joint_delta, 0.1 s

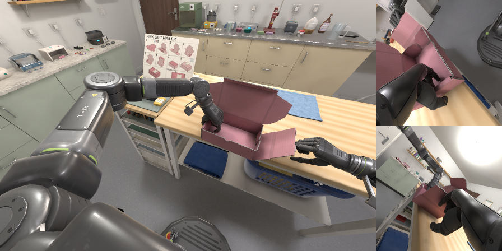R joints 40 55 -41 83 145 -62 -93, 488 -206 910, 21 69 -70, 7 70 71, 31, tips 15 15 125, 15 79 125, 7 43 74, -10 41 66, -21 39 60. L joints 94 36 -101 84 108 -57 -57, 524 121 874, 16 17 -97, 10 98 19, 29, tips 15 -16 124, 15 -78 125, 6 -44 75, -10 -40 66, -22 -39 60. Torso joints 266. Base. Head 24 44. Camera 97 33 1355, 61 29 -73, 41 -91 -3

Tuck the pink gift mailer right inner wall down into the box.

R484459537525478525530499t500500500i500500500m500500500r500500499l500500500 L498496493499494499503506t500500500i500488500m500500500r500500500l500500500 T498 B500500500
